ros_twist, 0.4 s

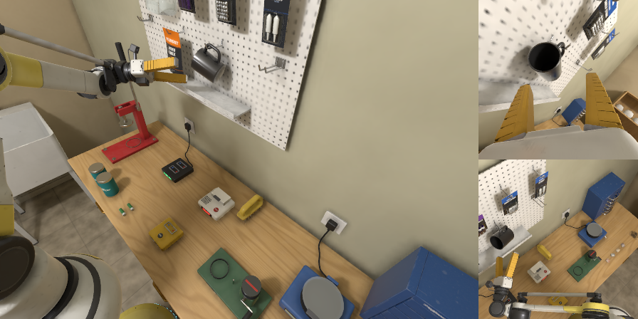R 640 -312 601, -2 -100 5, -70 5 72, 106. Camera -146 -476 921, 72 -5 -69, -3 -100 4

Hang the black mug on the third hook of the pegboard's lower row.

twist: {linear: {x: -0.040, y: 0.066, z: -0.001}, angular: {x: 0.00, y: 0.00, z: 0.00}}
gripper: {position: 0.106}
